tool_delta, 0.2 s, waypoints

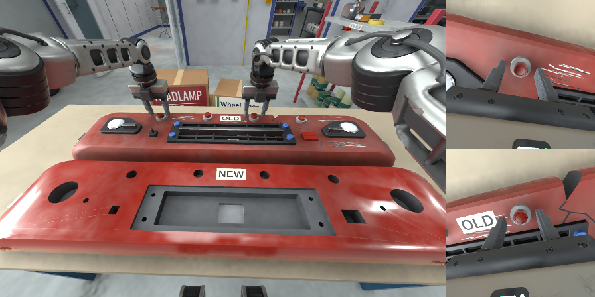R 120 320 511, 1 99 12, 100 -1 -2, 53. L -244 320 514, 0 100 9, 100 0 -3, 53. Base. Head 0 45. Camera 349, 0 71 71, 100 0 0

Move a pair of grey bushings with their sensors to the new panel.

R499500511500500500500 L499500511 B500500500
